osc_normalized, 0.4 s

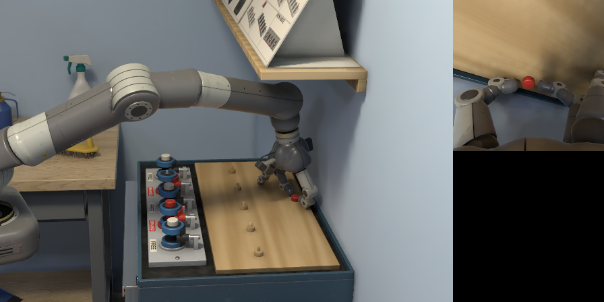R 814 -128 17, 22 3 -97, -3 100 2, 35, tips 0 -31 157, 30 125 157, 0 28 160, -30 125 157. Base. Camera -168 -1582 799, 44 83 -35, 89 -46 2

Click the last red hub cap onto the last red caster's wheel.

[-0.001, 0.006, -0.005, 0.000, 0.000, 0.000, 0.68, 0.000, 0.035, 0.001, 0.000, 0.000, 0.000, 0.000, -0.032, 0.000, 0.000, 0.000, 0.000, 0.000, 0.000, 0.000]
